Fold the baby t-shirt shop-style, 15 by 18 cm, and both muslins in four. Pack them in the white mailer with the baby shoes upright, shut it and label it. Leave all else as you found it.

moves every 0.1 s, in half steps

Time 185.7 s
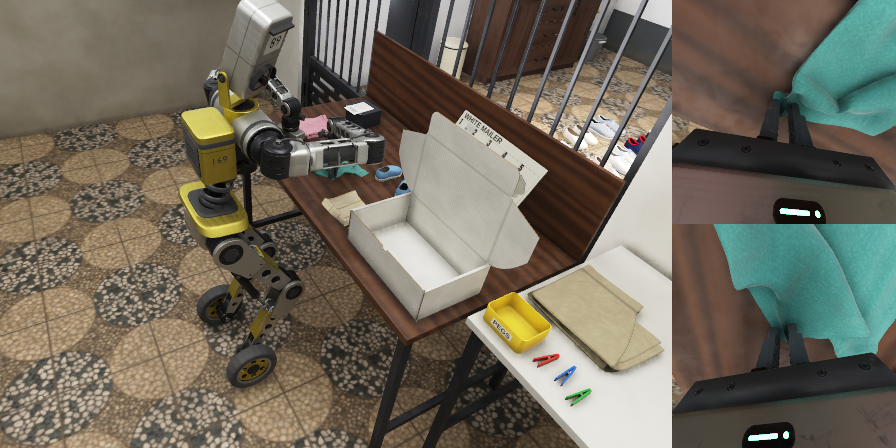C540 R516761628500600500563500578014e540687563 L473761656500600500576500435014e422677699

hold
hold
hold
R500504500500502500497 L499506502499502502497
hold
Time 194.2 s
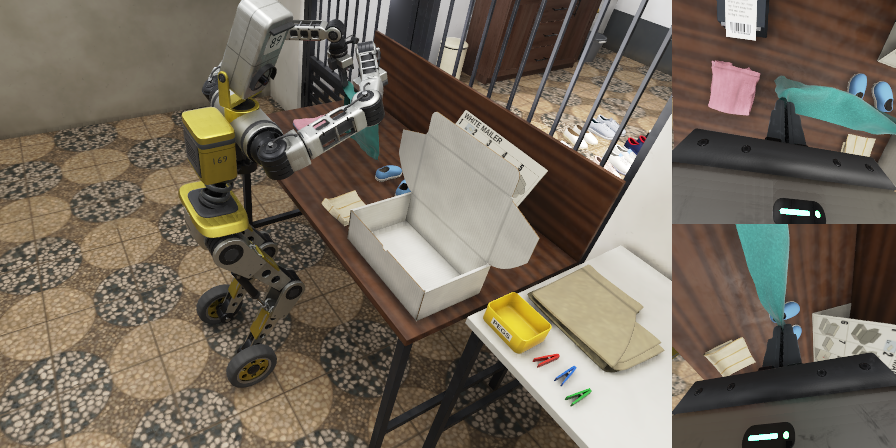C540 R548695643525596514583471548002e534654564 L522695688525596515550500413002e438652690

R487536491498500506500 L485534493496500505500
R479530487 L479532487
R475526486497500503500 L475528486497500503500
R475528486496500505500 L475526486498500506500
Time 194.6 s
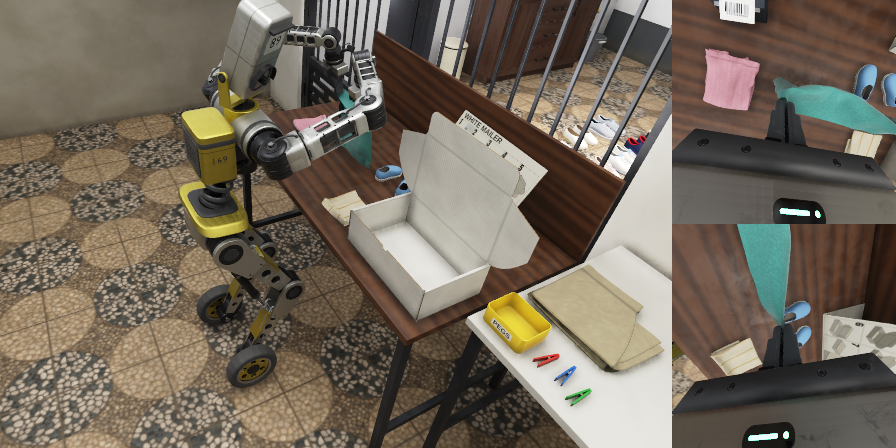C540 R543701640522597512584475549002e536657562 L517701685522597512550500414002e435655692

R476528485498500506500 L475528486498500506500
R476528485499500504500 L475530486498500506500
R472532484497500503500 L472532484
R468536482496500505500 L468536482497502503500e478504507
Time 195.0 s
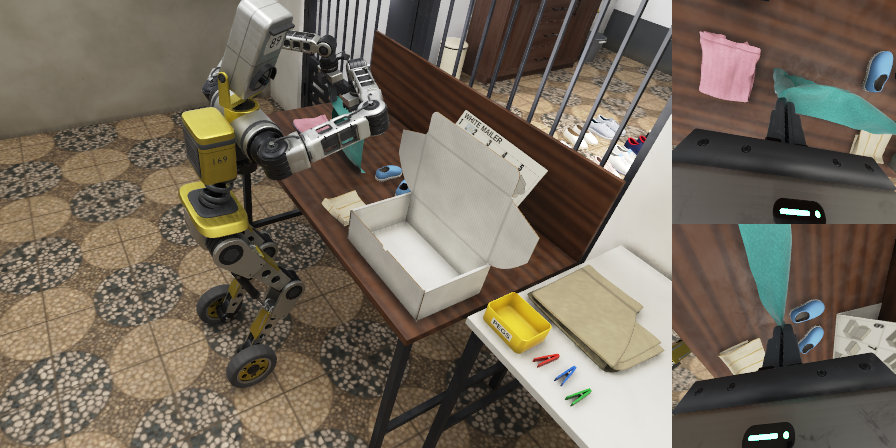C540 R537708636519598511584478549002e538659560 L511709681519598511550500413002e432658694

R466538481 L465536480497502503500e477508509
R465538480499500504500 L465536480497500503500e479512509
R466538481499502504500 L466538481496500505500
R466536481496502505500 L467538480496500505500
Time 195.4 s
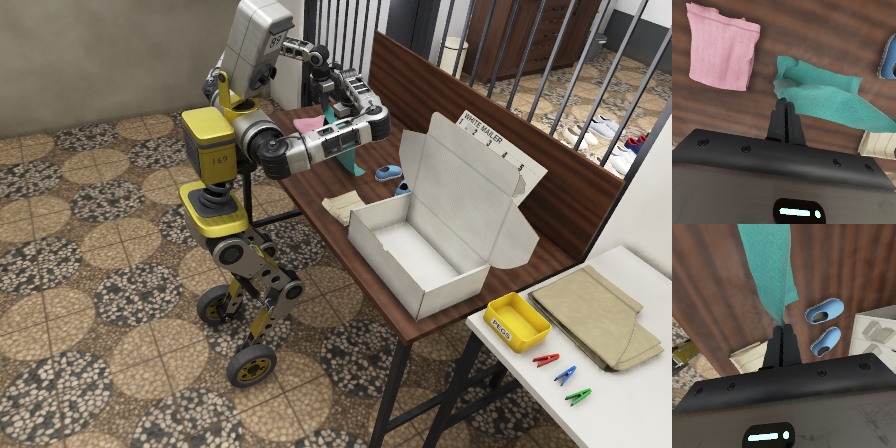C540 R531716633516598510585481549002e540663557 L505716678516598509550500413002e427660696

R465536480496500505500 L466538481499500504500
R466538478 L466538481499500504500
R467538480499500504500 L466536481497500503500
R466538481498500506500e504510495 L466536481497500503500
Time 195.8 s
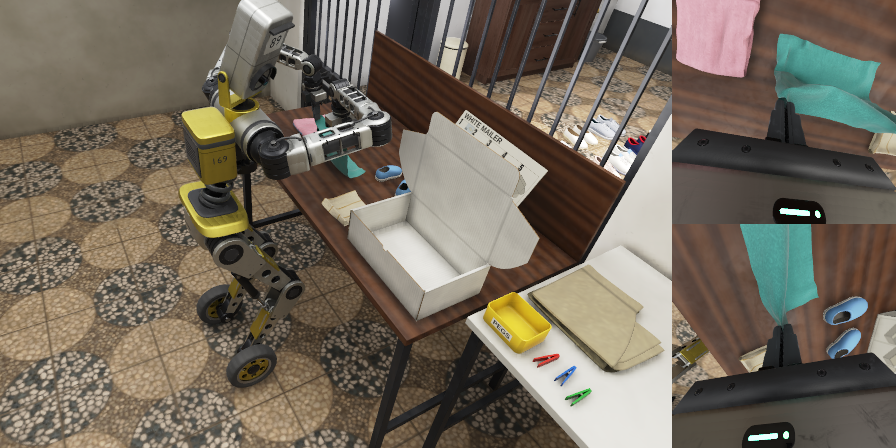C540 R522725628513599508586485549002e541666556 L496725673514599508550500413002e423663697

R466538481 L466538481499500504500
R466536481497500503500 L465538480499500504500
R466536481 L465536480497500503500
R466538481499500504500 L466538481496500505500
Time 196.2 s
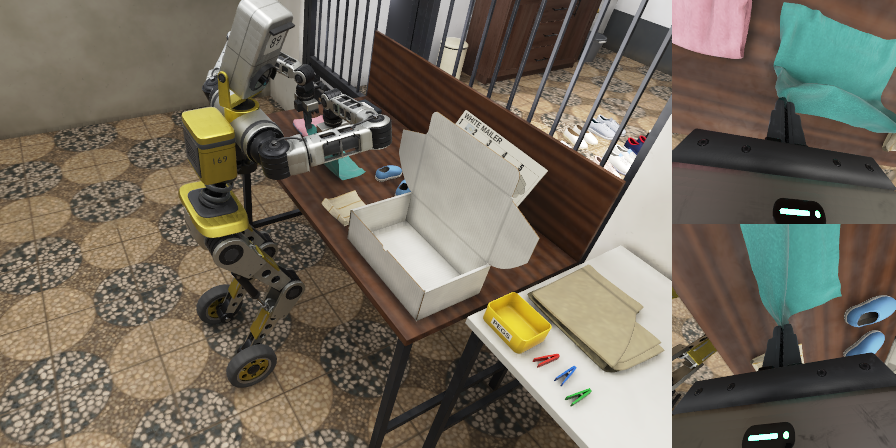C540 R516732624511599506586487549002e542669556 L489732669511599507550500413002e420667698

R466538481498500506500 L466538481
R466538481 L467536480497500503500e492508501
R465536480497500503500 L466536481499500504500
R465536480497500503500 L466536481499500504500
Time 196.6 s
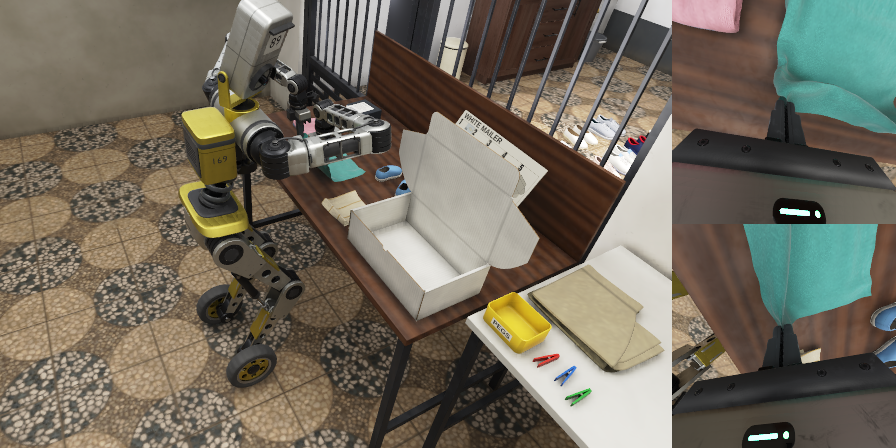C540 R507741619508600504586491550002e542673557 L481741664508600505550500413002e418669699

R466538481499500504500 L466538481497500503500
R466538481499500504500 L466538481497500503500
R467536480496500505500 L466536481496502505500
R466532481496500505500 L465534480498502506500
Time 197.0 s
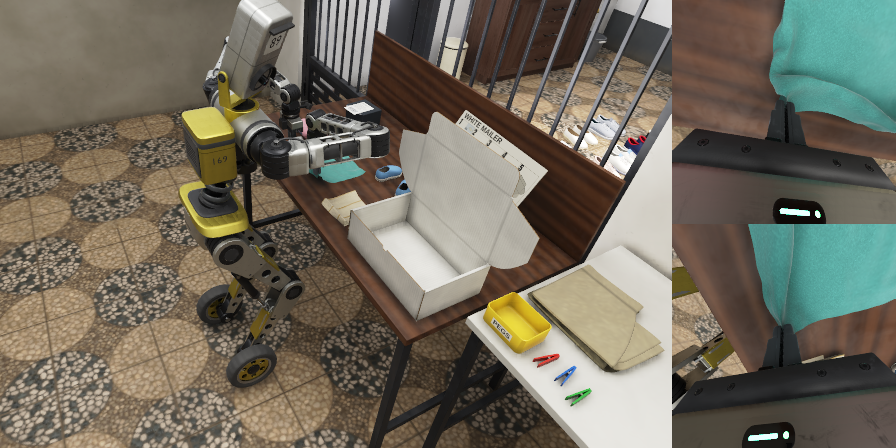C540 R500749615505600503587494550002e542678559 L474750660505600503550500413002e415673699

R466532481498500506500e498518509 L465532480498500506500
R466534481498500506500e498514509 L467532480498500506500
R465534480496500507500e495522509 L467534480496500505500
R469532481 L468532482496500505500e498514499
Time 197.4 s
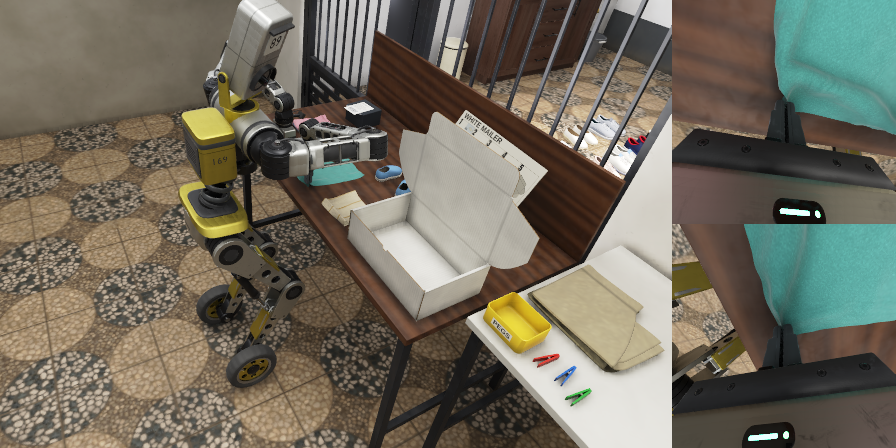C540 R492757610501600500587499550002e541683561 L466757655501600500550500413002e415677700

R478522486497500503500 L476522488
R487514491 L488514492
R493510496 L491512495
R493508496500500500510 L493510496500500500510
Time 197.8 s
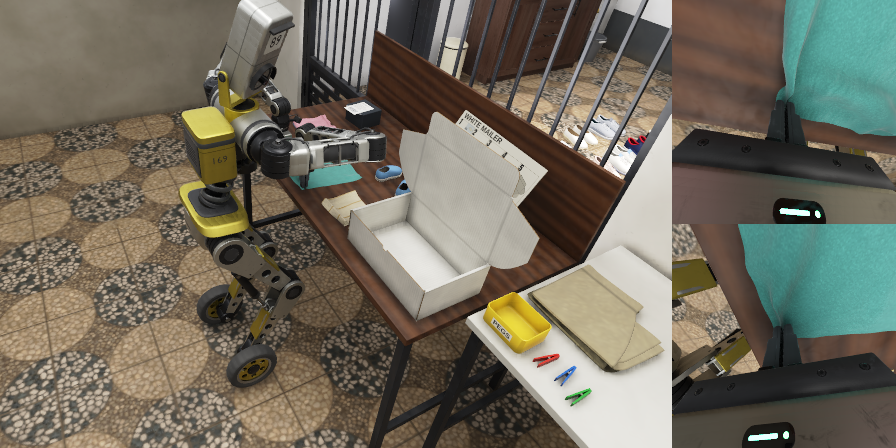C540 R489760609500600500587500550004e541685562 L463760654500600500550500413002e414678700

R493506496500500500506 L494506500500500500506
R494502498 L496500505e490506499
R495500496500500500506 L496500507500500500506e487506500
R495500496500500500512 L498502506500500500512e489506501
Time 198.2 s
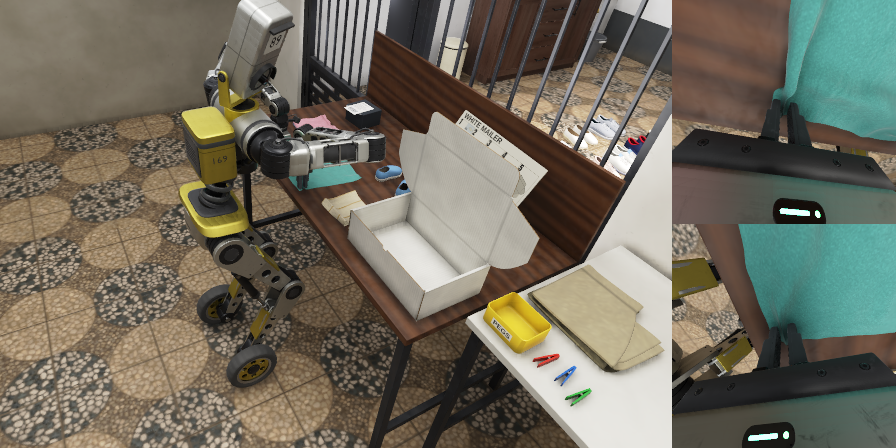C540 R488760608500600500587500550018e540686562 L462760655500600500550500413018e413679700

R495500496 L498502506
R494500498500500500506 L496500507502500501506
R494500498 L496500507
R494500498500500500506 L498502506500500500506
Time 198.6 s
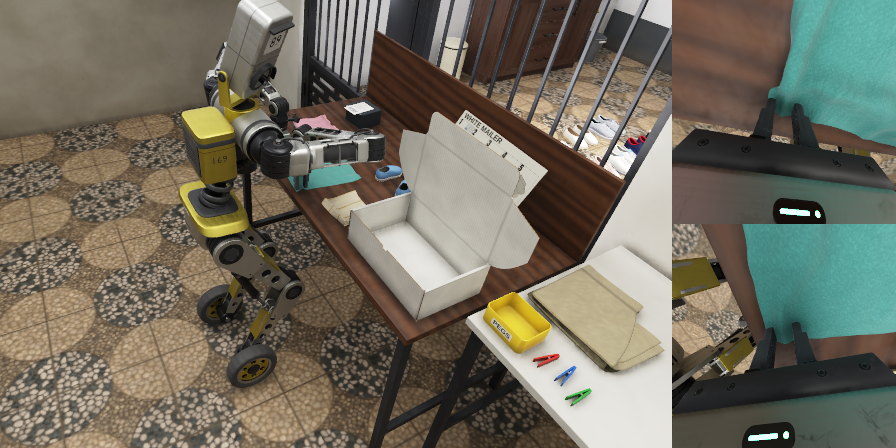C540 R487761607500600500587500550024e540686563 L462760656500600500550500413024e411680700

R494500498 L498502506
R494500498500500500506 L496500505500500500506
R494500498 L496500505
R495500496 L498502506
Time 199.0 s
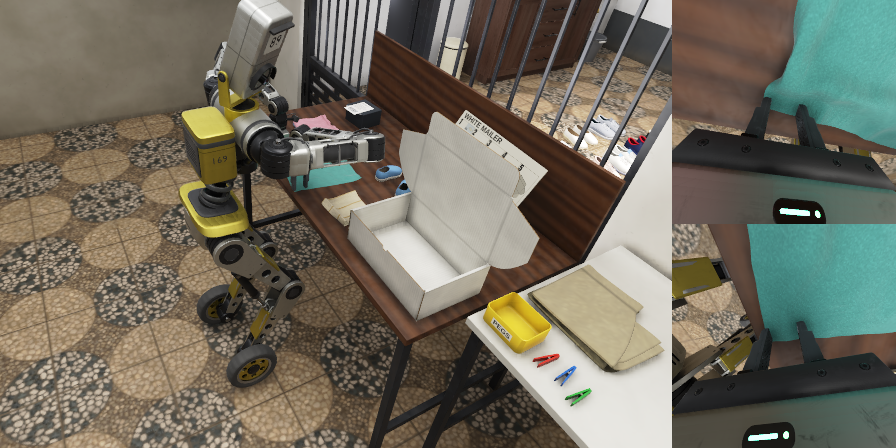C540 R486761607500600500587500550036e540686563 L461760657500600500550500413036e409680700

R497500497
hold
hold
R500488500 L499488502
R500474500 L499474502
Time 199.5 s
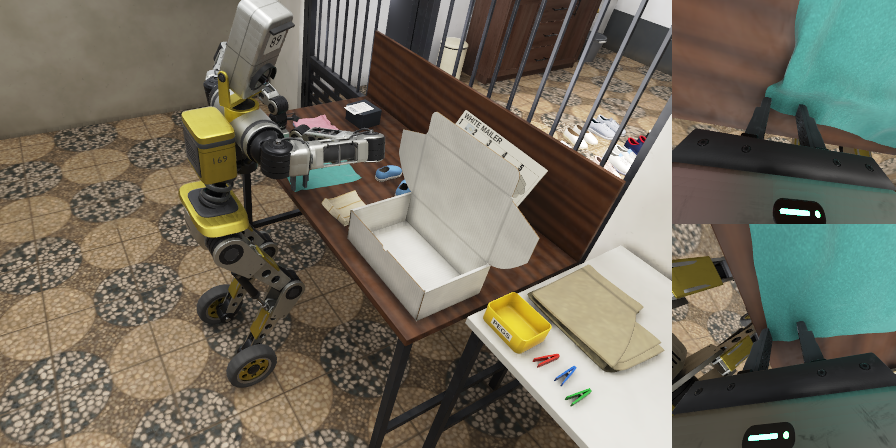C540 R485760606500600500587500550036e540686563 L461760657500600500550500413036e408679699

R500468500 L500468500
R500468500 L501468498
R500470500 L500470500
R503468503500502500503 L503468503500500500504
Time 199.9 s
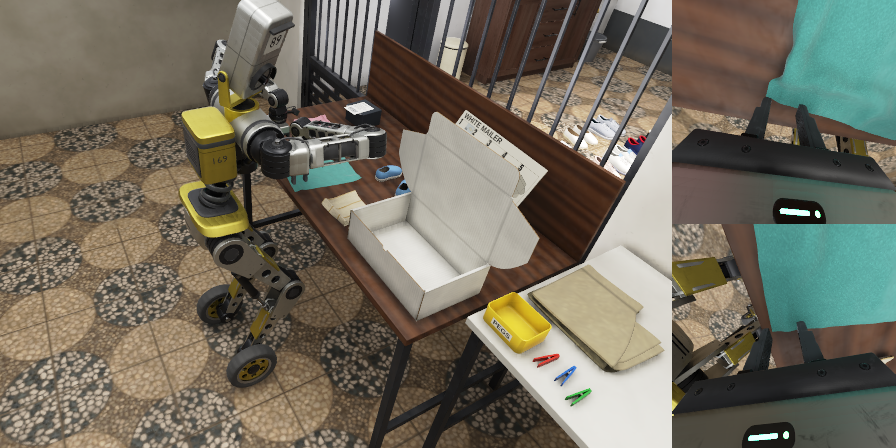C540 R485753606500600500587500550036e540682563 L461753657500600500550500413036e406677699

R518464510500514500500 L516464509500506500500
R537460519500526500504 L534460516500514500504
R546460524500532500500 L541460520500516500500
R546458526500532500503 L542460518500516500503e524472500
